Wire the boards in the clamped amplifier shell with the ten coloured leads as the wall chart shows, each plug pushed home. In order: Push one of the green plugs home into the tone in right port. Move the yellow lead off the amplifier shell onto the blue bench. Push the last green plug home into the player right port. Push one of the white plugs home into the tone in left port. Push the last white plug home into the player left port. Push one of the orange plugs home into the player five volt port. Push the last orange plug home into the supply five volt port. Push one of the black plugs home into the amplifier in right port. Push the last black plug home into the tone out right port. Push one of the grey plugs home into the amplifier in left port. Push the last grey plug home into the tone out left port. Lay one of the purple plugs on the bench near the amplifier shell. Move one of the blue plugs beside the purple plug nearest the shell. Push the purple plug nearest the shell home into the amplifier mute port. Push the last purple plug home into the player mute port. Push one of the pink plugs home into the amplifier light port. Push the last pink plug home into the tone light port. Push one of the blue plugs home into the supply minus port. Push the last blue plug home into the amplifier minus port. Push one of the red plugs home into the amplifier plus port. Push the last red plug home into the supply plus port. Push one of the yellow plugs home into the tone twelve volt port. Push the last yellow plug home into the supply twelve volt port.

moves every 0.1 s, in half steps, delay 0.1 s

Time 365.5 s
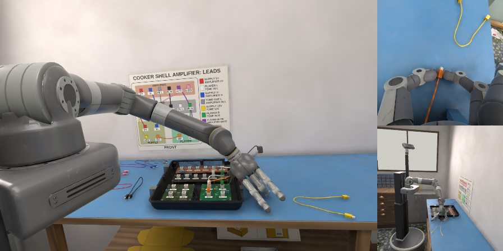C511 R564605436561579488495488401013t500480658i530625656m500517660r470624657e434506440

R498500499
hold
R499500502
Rt500505500m500495500
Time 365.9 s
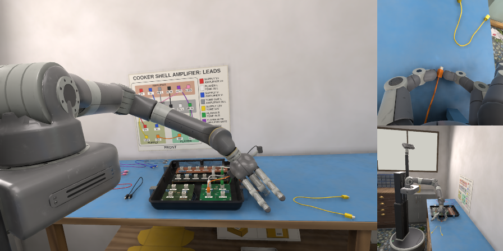C511 R564605436561579488495489401013t500480658i530625656m500517660r470624657e434506440

hold
Rt500505500m500494500
Rt500500499m500499499
Rt500501498i500498502m500495497r500498502
